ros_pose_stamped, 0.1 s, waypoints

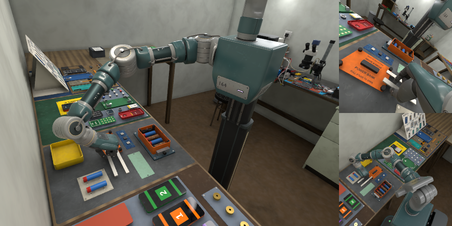R 516 -216 25, -7 -5 -100, -97 25 6, 1, tips 15 34 124, 16 56 125, 7 45 62, -10 43 55, -22 42 51. Base. Camera 792 326 591, -64 -57 -52, -70 71 8
pose: {position: {x: 0.5161, y: -0.2160, z: 0.0254}, orientation: {x: 0.613, y: -0.789, z: -0.004, w: 0.043}}
gripper: {position: 0.0013}
thumb: {thumb_x: 0.0154, thumb_y: 0.0341, thumb_z: 0.1239}
index: {index_x: 0.0161, index_y: 0.0559, index_z: 0.1250}
middle: {middle_x: 0.0067, middle_y: 0.0448, middle_z: 0.0623}
ring: {ring_x: -0.0105, ring_y: 0.0428, ring_z: 0.0553}
little: {little_x: -0.0223, little_y: 0.0420, little_z: 0.0505}
base: {forward: 0.0000, left: 0.0000, turn_left: 0.000}

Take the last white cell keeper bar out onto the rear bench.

pose: {position: {x: 0.5155, y: -0.2156, z: 0.0163}, orientation: {x: 0.620, y: -0.783, z: -0.003, w: 0.043}}
gripper: {position: 0.0000}
thumb: {thumb_x: 0.0168, thumb_y: 0.0456, thumb_z: 0.1204}
index: {index_x: 0.0180, index_y: 0.0444, index_z: 0.1205}
middle: {middle_x: 0.0066, middle_y: 0.0448, middle_z: 0.0623}
ring: {ring_x: -0.0107, ring_y: 0.0431, ring_z: 0.0551}
little: {little_x: -0.0219, little_y: 0.0419, little_z: 0.0504}
base: {forward: -0.0002, left: -0.0004, turn_left: 0.000}
